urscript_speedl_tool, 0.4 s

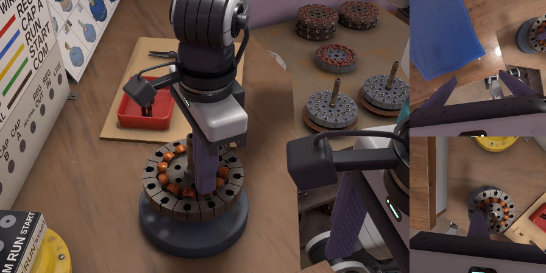R 0 501 443, -1 100 -1, -40 0 92, 0. L 144 394 196, 0 100 0, -19 0 98, 128. Camera 1401, 0 68 73, 100 0 0

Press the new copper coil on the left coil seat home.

speedl(in_tool([0.000, 0.000, 0.000, 0.00, 0.00, 0.00]), a=5) # right
rq_move(255) # right
speedl(in_tool([0.000, 0.000, 0.000, 0.00, 0.00, 0.00]), a=5) # left
rq_move(0) # left
